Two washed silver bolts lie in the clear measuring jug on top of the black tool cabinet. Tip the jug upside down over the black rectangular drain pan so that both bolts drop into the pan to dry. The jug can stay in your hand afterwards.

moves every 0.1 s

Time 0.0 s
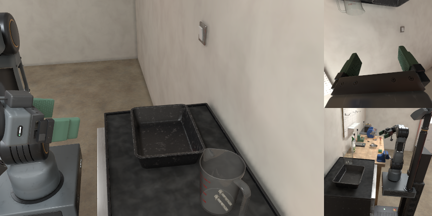C531 R454569369570535562433504574094e402544420

hold
R501501500
R504504499498499501500
R509510498494497503500
R516518497490495504500
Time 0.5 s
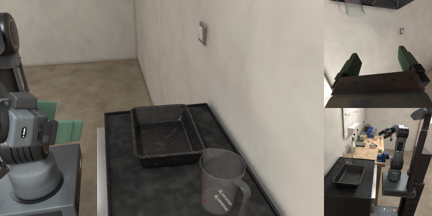C531 R455570369569537562432505573094e402544419

R522525496487493505500
R527531495483491506500
R531536495478488507500
R535540495473484506500
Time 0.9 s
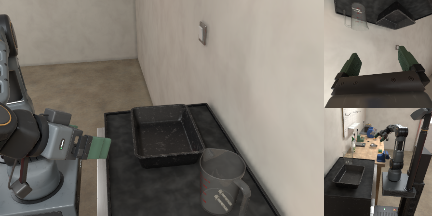C531 R467584366556559558421516559094e404545413

R539541495469480505500
R543541496466476503500
R547539498465472501500
R551535501464469499500
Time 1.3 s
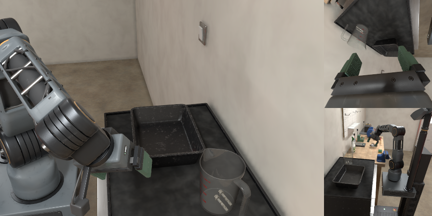C531 R485601365535586538406530517094e412546407

R555529504464467497500
R558523509464465495500
R559517515466464493500
R558511521470465492500
